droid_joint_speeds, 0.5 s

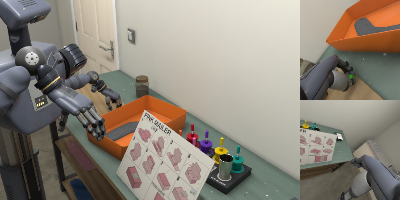R joints 89 54 -50 122 -99 100 -132, 459 -200 1321, 0 0 -100, 97 26 0, 96, tips 15 -12 123, 21 106 124, 4 106 125, -13 107 122, -28 104 102. L joints -50 -1 76 110 72 -63 -44, 26 565 913, 0 0 -100, -87 -49 0, 6, tips 16 -37 125, 24 -57 125, 6 -59 126, -10 -40 63, -21 -39 57. Torso joints 831. Base. Camera 982 -782 1783, -42 79 -44, 89 46 -2

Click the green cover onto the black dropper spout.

[-0.01, 0.00, 0.00, 0.00, -0.01, 0.00, 0.00, 0.00, 0.000, 0.000, 0.000, 0.000, 0.000, 0.000, 0.000, 0.000, 0.000, 0.000, 0.000, 0.000, 0.000, 0.000, 0.000, -0.06, 0.11, 0.28, 0.38, 0.05, -0.36, 0.39, 1.00, 0.000, 0.000, 0.000, 0.000, 0.000, 0.000, 0.000, 0.000, 0.000, 0.000, -0.002, -0.003, 0.000, -0.002, -0.004, 0.002, 0.000, 0.000, 0.000]
